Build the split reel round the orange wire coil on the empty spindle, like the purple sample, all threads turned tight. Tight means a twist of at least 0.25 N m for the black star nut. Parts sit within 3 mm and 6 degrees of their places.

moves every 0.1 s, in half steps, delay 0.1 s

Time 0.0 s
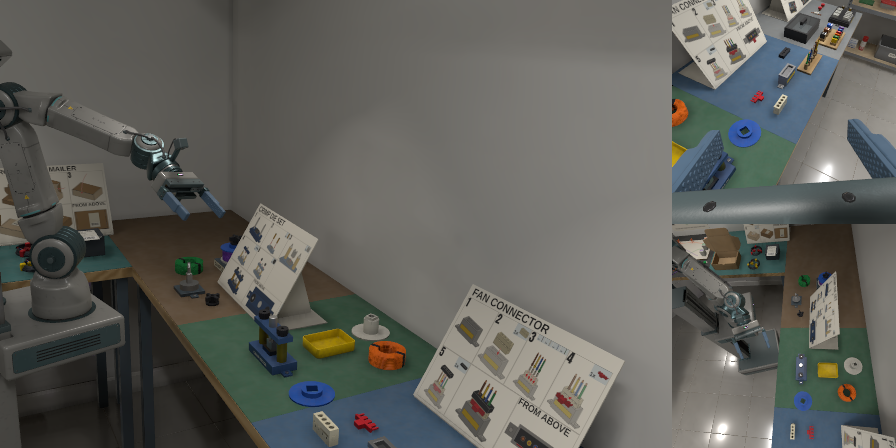C517 R426610609569551448449484416110e300557645

hold
B500500495
B501500484
B501500467
R499500498 B502500450
B502500437
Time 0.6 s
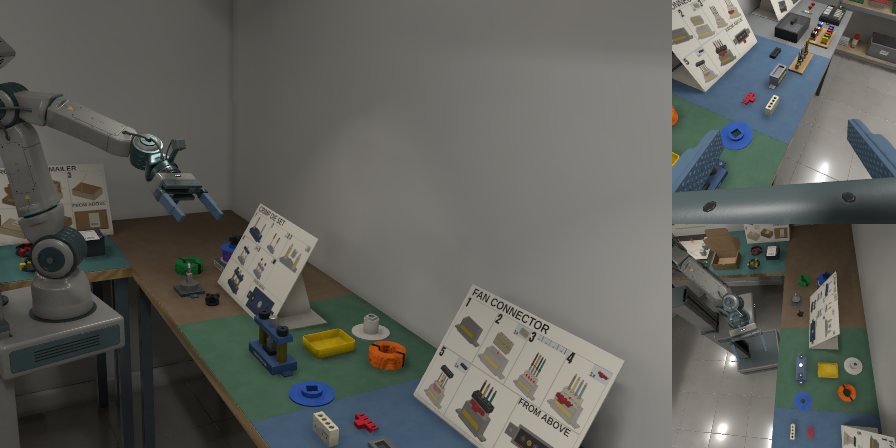C517 R424610603566551444444484419110e300557646

B503500429
R502500499 B503500426
B503500427
B503500432
B502500440
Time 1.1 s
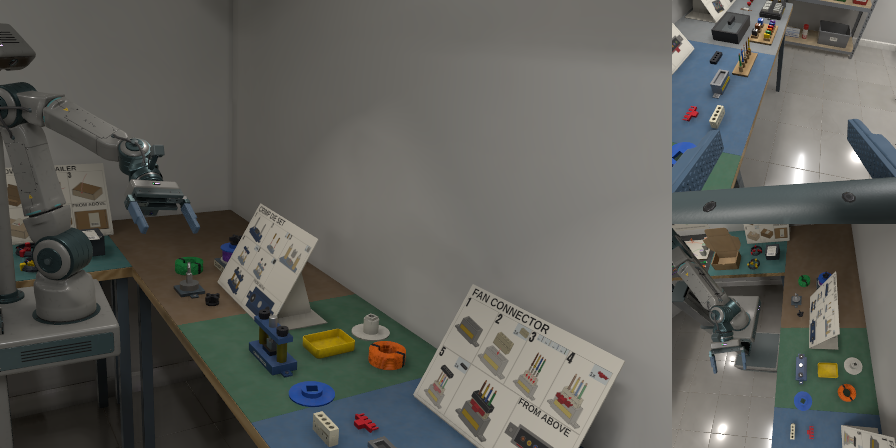C517 R412610577550551430425484436110e303557649

B502500452
B501500468
R501500502 B501500486
R501500504
hold
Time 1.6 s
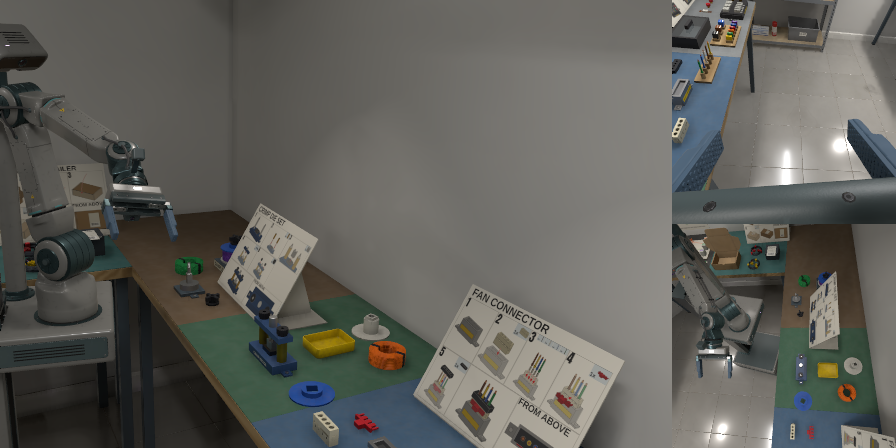C517 R404610565540551424418484446110e306557651

hold
hold
hold
R517508511501496502462
R536516522501492504500
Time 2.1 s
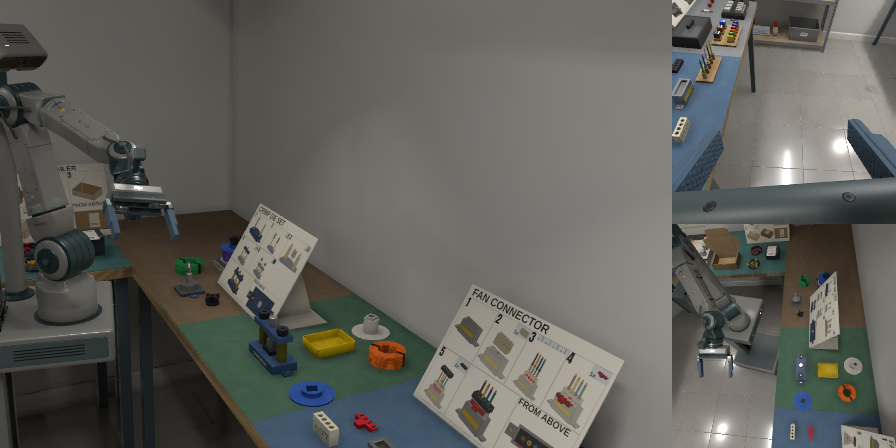C517 R405610566541551424418484445110e306557651

R562528538504486505500
R579538549504480505500
R589542558505478507500
R591544559505478507500
R592544561507478506500
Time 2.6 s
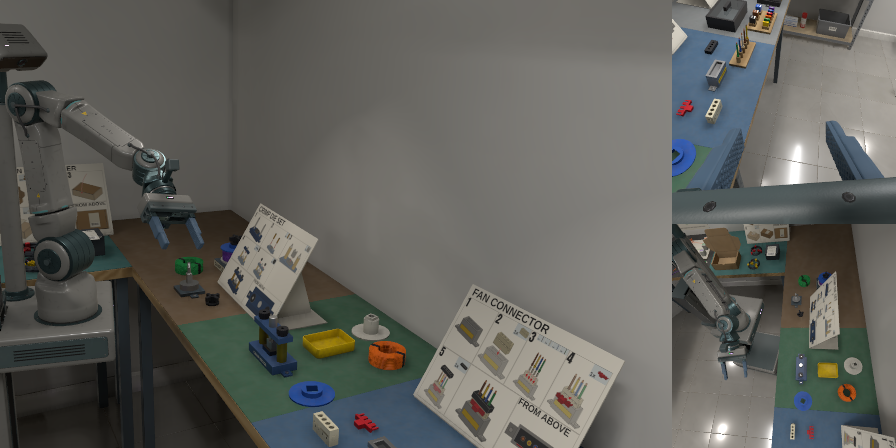C517 R423619578549556433428482433072e315555648

R589542560507478506500
R590542562507478506500
R590542562505476507500
R588544563505476509500
R586542563505478507500
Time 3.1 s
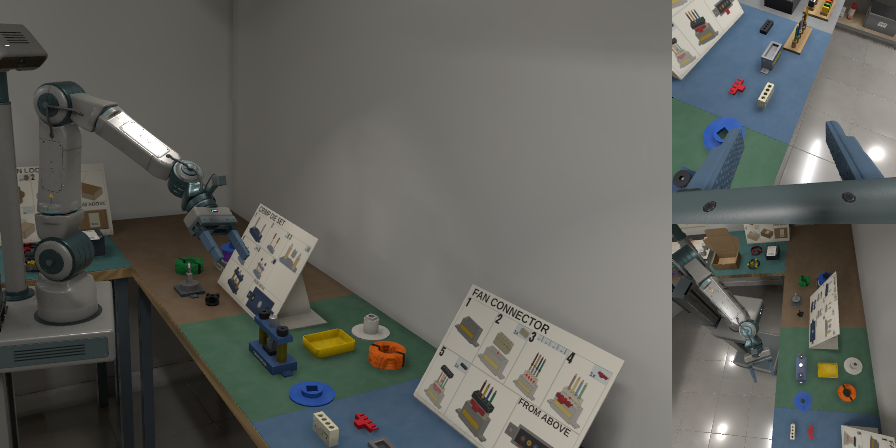C517 R446630594557562446444482419072e334554644

R586542563507478506500
R587544565507478506500
R586544563505478507500
R587542565505476507500
R585542566505476507500
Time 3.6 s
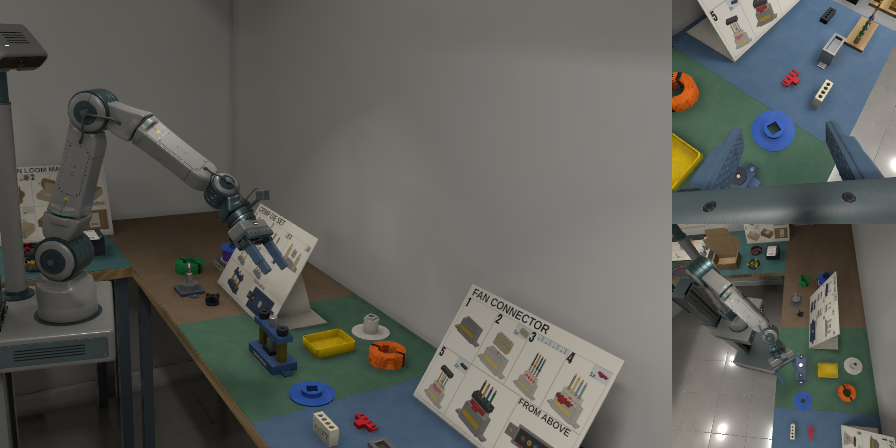C517 R469642611562568461462483409072e354558642

R583542567507478506500
R582542569507478506500
R580542570505478507500
R579544572505478507500
R577544573507478506500
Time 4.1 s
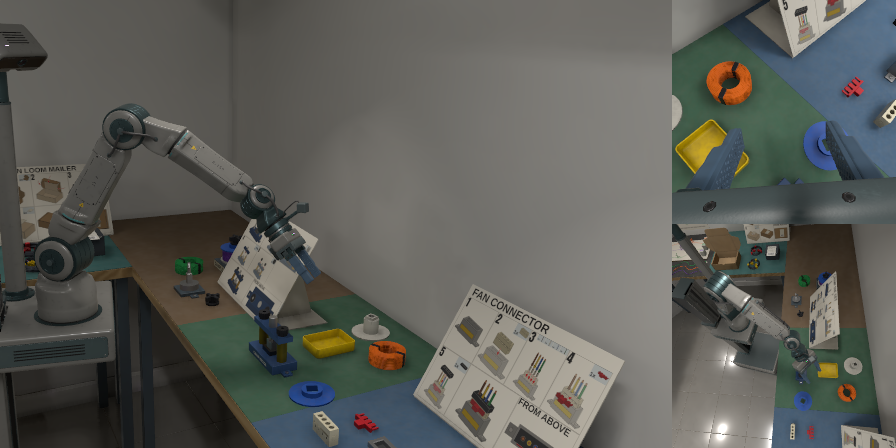C517 R491653629563574477482486403072e374566639

R577542573507476506500
R576542576507476506500
R574544576505478507500
R571548580505478507500
R566552582507476506500
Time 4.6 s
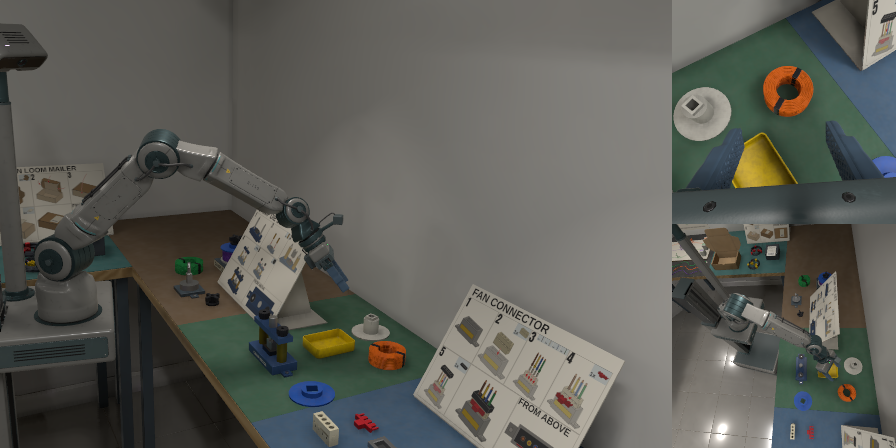C517 R510664649561579494503490401072e394580635

R559554580507476506500
R552560581507476506500
R546564585507476506500
R537568584507478506500
R528568579505478507500
